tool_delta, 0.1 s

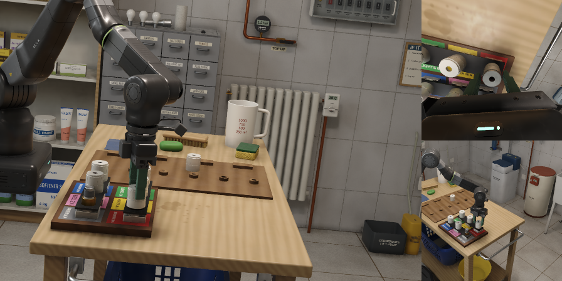R -114 507 1503, 0 100 0, 34 0 -94, 50. Base. Camera 1447, 3 24 97, 99 -10 0

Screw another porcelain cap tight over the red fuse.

R500500500500501449500
